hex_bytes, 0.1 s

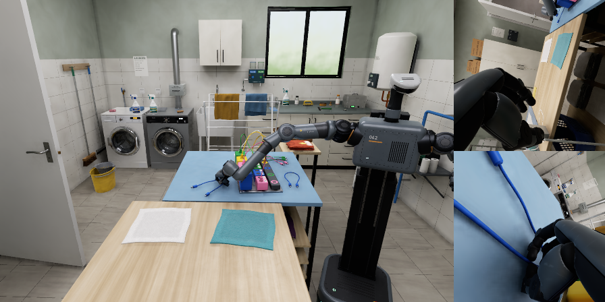R -16 738 1442, 24 91 35, -66 -11 74, 0, tips 18 37 103, 25 56 103, 6 44 72, -13 40 64. L 784 417 769, -46 75 -47, 86 26 -43, 36, tips 17 -21 124, 26 -73 124, 6 -73 124, -15 -73 121. Base. Camera 736, 0 34 94, 100 0 0

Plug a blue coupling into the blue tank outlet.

7E68057BB800800800FFF800800800800800800800800800800800800800800800800800800A06800800800800800800800800800800800800800800800
